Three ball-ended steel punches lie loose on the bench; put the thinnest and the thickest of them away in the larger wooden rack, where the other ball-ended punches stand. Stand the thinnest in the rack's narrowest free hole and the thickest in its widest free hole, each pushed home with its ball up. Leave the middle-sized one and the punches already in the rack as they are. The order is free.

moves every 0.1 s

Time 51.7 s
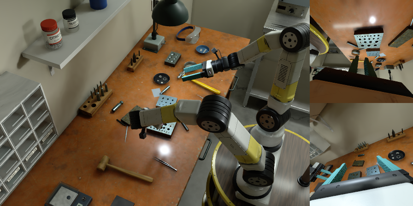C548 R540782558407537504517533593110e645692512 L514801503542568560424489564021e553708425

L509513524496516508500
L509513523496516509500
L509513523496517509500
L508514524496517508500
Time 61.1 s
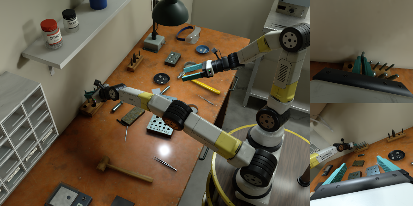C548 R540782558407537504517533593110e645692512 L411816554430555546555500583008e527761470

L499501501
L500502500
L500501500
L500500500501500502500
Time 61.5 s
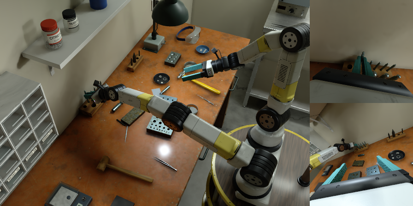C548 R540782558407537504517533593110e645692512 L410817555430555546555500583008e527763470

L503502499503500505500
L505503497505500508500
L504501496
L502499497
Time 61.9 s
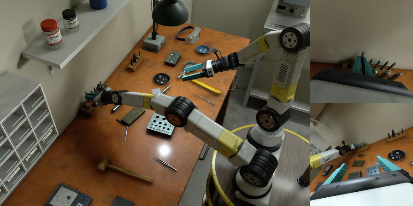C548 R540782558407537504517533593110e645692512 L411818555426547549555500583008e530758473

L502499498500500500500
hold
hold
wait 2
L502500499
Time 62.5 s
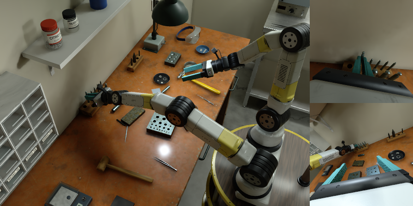C548 R540782558407537504517533593110e645692512 L411818554426547549555500583008e530758473

hold
hold
L502499499
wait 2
L502505498501500501500
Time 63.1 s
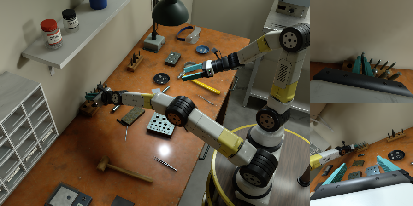C548 R540782558407537504517533593110e645692512 L411818554426547549555500583008e530758473

L503511498502500503500
L503512498
L502508499501500502500
L501504499
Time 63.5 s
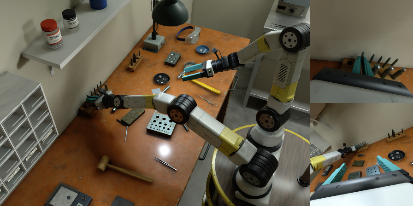C548 R540782558407537504517533593110e645692512 L412823554425543550556500583009e533759477

hold
hold
L501502498500500499511
hold
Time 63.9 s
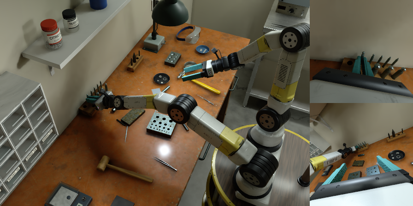C548 R540782558407537504517533593110e645692512 L412823554425543550556500583009e533759478

hold
hold
hold
L502498499
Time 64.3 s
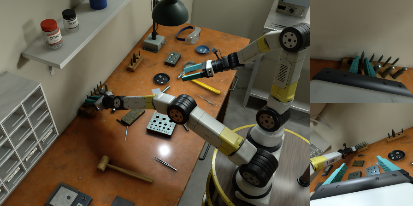C548 R540782558407537504517533593110e645692512 L412824554425543550556500583020e532760477

L506496497
L512490493
L517482488
L522475485
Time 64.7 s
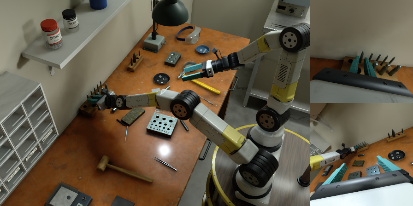C548 R540782558407537504517533593110e645692512 L416820551425543550556500583020e537752478

L521474486
L517476489
L511484492
L505492497
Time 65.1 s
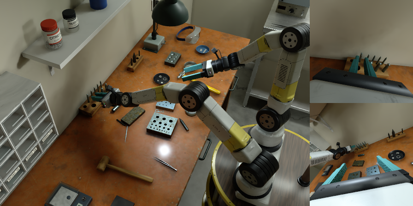C548 R540782558407537504517533593110e645692512 L423810547425543550556500583020e544739477

L501498498
hold
hold
R490504498503497498500 L508497485500500500505
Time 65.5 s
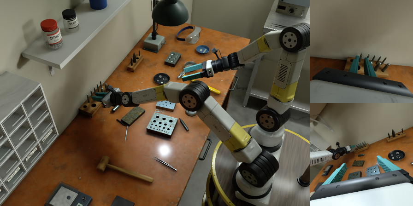C548 R540782558407537504517533593110e645692512 L423810546425543550556500583020e544738477

R478510498507494495500 L516495471499501499513
R469515498509491492500 L521493460498501498500
R464517498510489491460 L524493455498501497516
R462517498510488491460 L525493453498501497500
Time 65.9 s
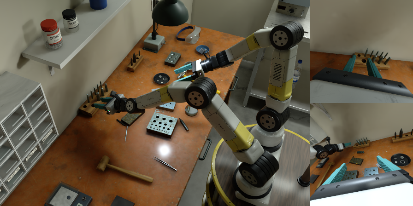C548 R529788558411545499509522597110e635694520 L430808533426545550556500583040e549726469

R462517499511488491460 L525493452498501497509
R462517499511488492500 L525492451498502497500e507472461
R462517499510488492500 L525492451498502497508e508474458
R462517498509487492460 L526493452498502497500
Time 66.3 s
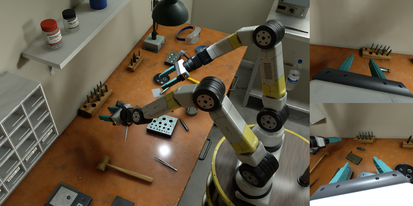C548 R509797558420559489490504599072e620699528 L442804509429550550558500581057e554713453

R462517499509486493471 L526493452497502497508
R463517499509486493500 L525493452497501497500
R463517499508486493500 L525493452498501496508
R463517499508485494500 L526493452498502496500
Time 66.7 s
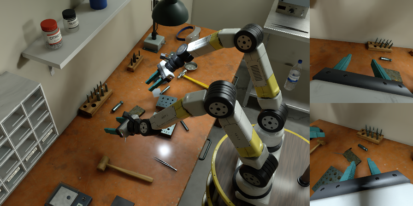C548 R494804558430569482471495595043e602708532 L451802491432554549559501581073e561704437

R463517499508485494500 L526493451498502497508
R463516499507484494500 L526492452498502497500
R462516499506484495500 L525492452498502497508
R462517500506484496500 L525493452498501497500
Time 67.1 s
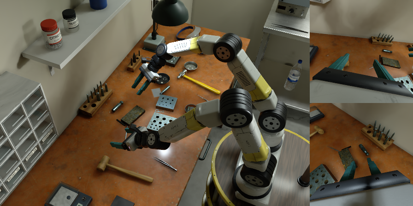C548 R477812558443578474447490584043e582723534 L462798470436558550561500579089e571698422

R463516500505484496500 L525493452497501497508
R469513501504486496500 L525493452497502497500
R476509500504488498500 L526493451498502497508
R486504499507485503500 L526493451498501497500
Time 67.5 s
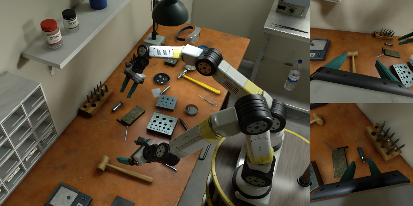C548 R461819558457584467427489567043e565745536 L474795446440563549563500577105e582694412

R496500500511480508500 L525493453498501497505
R501498501515471513500 L522493458498502497500
R501498501518464516500 L518495466
R501499501520461516500 L510497481499500498500
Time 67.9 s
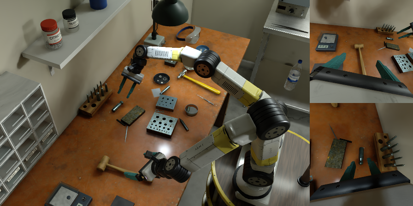C548 R460820558457584467410464526043e565747538 L483793428443566549565500576110e591693407

R501498500521461516500 L504499494499500499500
R501498500520461516500
R502499500520460516500
R502500499521460516500
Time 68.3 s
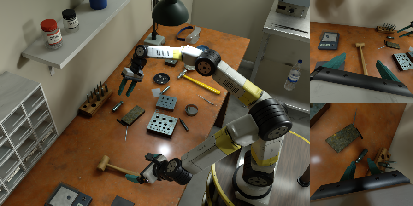C548 R459819558456584467422447468043e567748541 L484793427443567548565500576110e591693406

R502499499521460516500
R501499499520460516500
R501500500520461516500
R502499500520461516500
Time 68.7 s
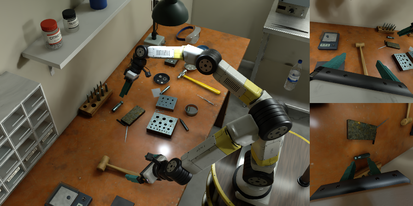C548 R459820558456584467480455413043e568748543 L484793427443567548565500576110e591693406

R502498499521460516500
R501499500521460516500
R501499500520460516500
R502499499520460516500 L501499500
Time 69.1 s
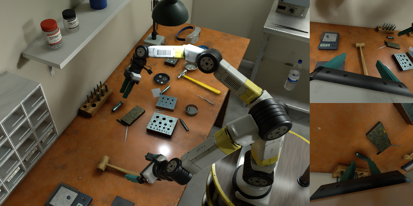C548 R459820558456584467544487411043e570749546 L484793427443567548565500576110e591693406

R502499500520462515500
R501499500517469513500
R500500499512477510500
R499505497507487505500
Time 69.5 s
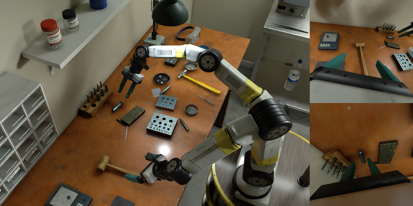C548 R459820558456584467579519442043e571750548 L484793427443567548565500576110e591693406

R496511495
R494512494
R495511495
R498507496
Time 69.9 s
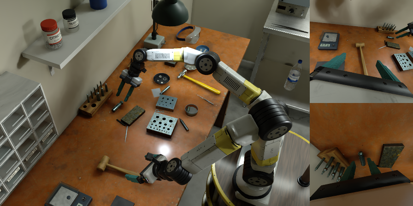C548 R457825556457584467581521446043e568754547 L484793427443567548565500576110e591693406

R500502498
hold
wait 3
R502498500 L501499500
R503498500 L500499501
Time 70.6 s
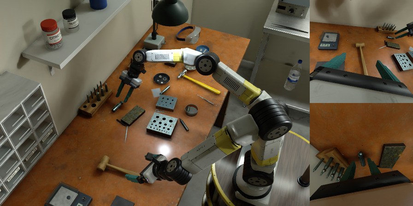C548 R457825556457584467581521445043e568754547 L483793427443567548565500576110e591693406

hold
R502499499
hold
hold
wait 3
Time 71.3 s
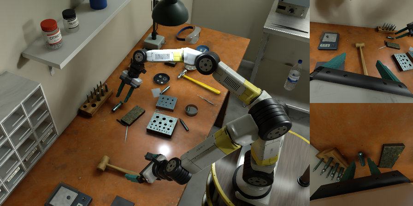C548 R457825556457584467581521445043e568753547 L483793427443567548565500576110e591693406

R499506496
R496513493500502500500
R494516492
R494514493
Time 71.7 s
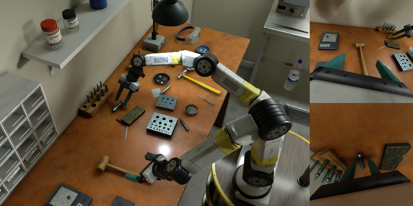C548 R455830553456584468580520444043e567756546 L483793427443567548565500576110e591693406

R494513494500500501500
R495512495
R497507497
hold
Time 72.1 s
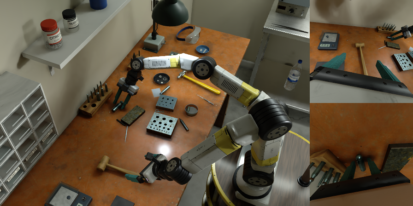C548 R452834552456584468580521444044e564759545 L483793427443567548565500576110e591693406

hold
R500503499500500500460
R500503499500500500460
R500502499501500501460
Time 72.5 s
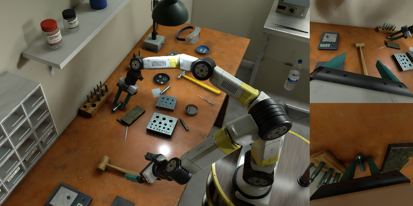C548 R452834552457584467581520444043e564760545 L483793427443567548565500576110e591693406

hold
R500501499500500501468
hold
hold
hold
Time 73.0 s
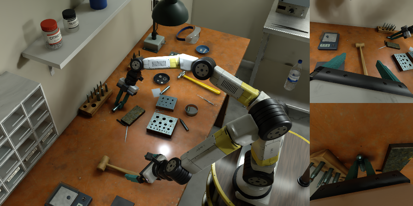C548 R452835551456584468580521444025e564760545 L483793427443567548565500576110e591693406

hold
hold
R501488499
R501475499501500501500
R501466500505497504500
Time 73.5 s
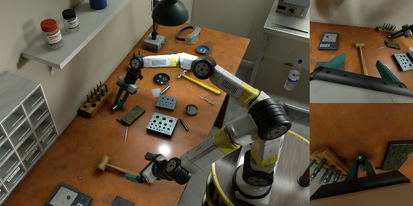C548 R452830551456584468580521444025e565757544 L483793427443567548565500576110e591693406

R503467500509493507500
R502476500511491508500
R502487500512491508500e508480495
R501492500513490508500
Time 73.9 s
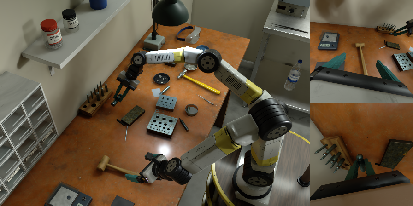C548 R452821551450583476583538459025e569746543 L483793427443567548565500576110e591693406

R501492500514490508500
R502493501514491508500
R501493501514491508500
R501493501515490507500
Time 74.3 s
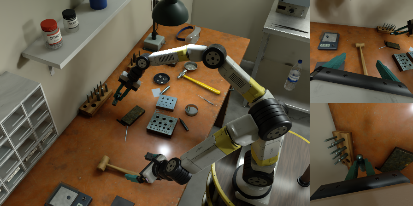C548 R452818552443581486582554482024e574738542 L483793427443567548565500576110e591693406

R501493500515490506500
R500493500515491506500
R500494501515492505500
R500494501516492505500
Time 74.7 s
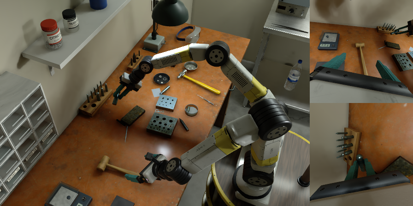C548 R452816552438579495578562505024e576732539 L483793427443567548565500576110e591693406

R500494501516491504500
R500494501516491504500
R500494501516492504500
R500494502516492503500
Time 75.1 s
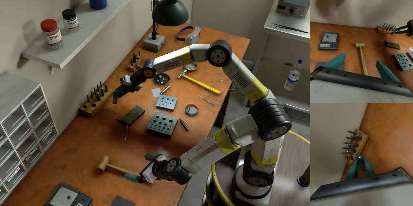C548 R451814553433574507571562533024e577728534 L483793427443567548565500576110e591693406

R499494501516492502500
R499495501517493502500
R499495501517493502500
R499495502517493502500
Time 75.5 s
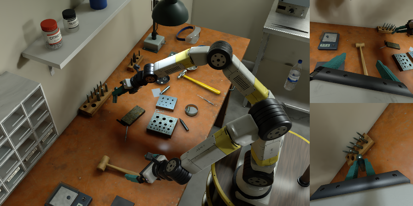C548 R450812553430569517565552556024e575725525 L483793427443567548565500576110e591693406

R499496503517493501500
R499496502517494501500
R499496502518494500500
R498496501518494500500
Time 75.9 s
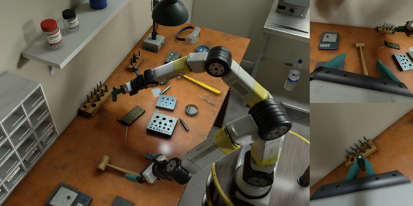C548 R449811554427563527557534574024e571723511 L483793427443567548565500576110e591693406

R498496502518495500500
R498497503518495499500
R498496503517495498500
R499497503515496498500
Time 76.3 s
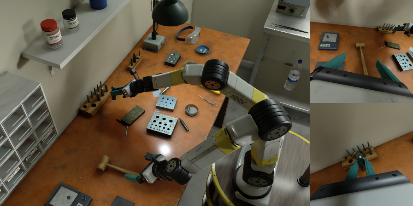C548 R447810555426556537551511585024e565727494 L483793427443567548565500576110e591693406

R499497502513497499500
R500498501508499500500
hold
R502499501
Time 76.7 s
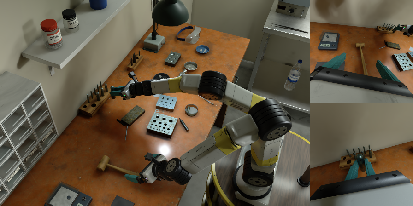C548 R446810555425552542549500587024e562731485 L483793427443567548565500576110e591693406

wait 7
R502498501
hold
hold
hold
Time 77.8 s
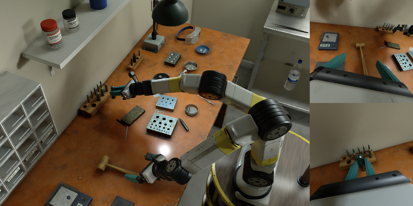C548 R447810556425552542549500587024e562731485 L483793427443567548565500576110e591693406

R491499498500499500500
R480500494500499499500
R472500492499500498500
R468500490498500498500
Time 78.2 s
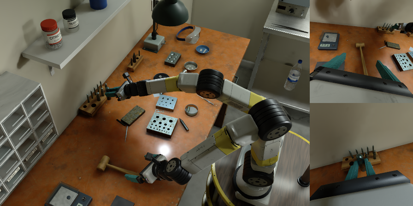C548 R438811553426554541548500588024e560734491 L483793427443567548565500576110e591693406

R466499490
R467500490499500499500
R470503491498500497500
R476507494498499497500
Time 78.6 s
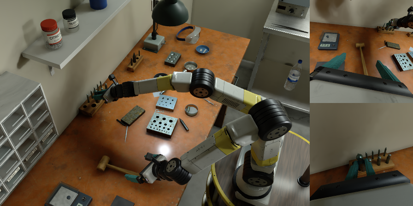C548 R423812549429558540549499587024e554746503 L483793427443567548565500576110e591693406

R487510498498499499500
R497510499499500500500
R500506500500500500500
R499503500
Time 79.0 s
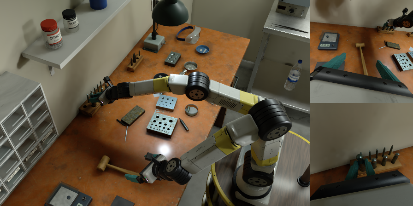C548 R419817548430560539549500587024e551753506 L483793427443567548565500576110e591693406

R499501500
R500500500
R500500501
R501501501501500502500
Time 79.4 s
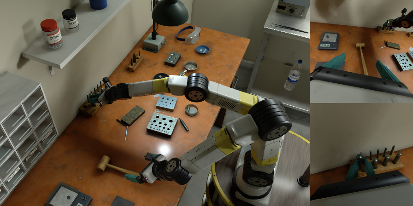C548 R418818548430560539548500587024e550756507 L483793427443567548565500576110e591693406

R502503499502500504500
R504502498503500506500
R505500499502500504500
R503498500501500502500
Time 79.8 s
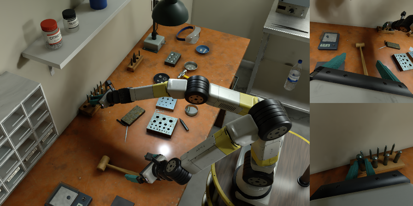C548 R419819548427554540548500588024e550753501 L483793427443567548565500576110e591693406

hold
hold
R503504500501500501500
R503510500502500502500
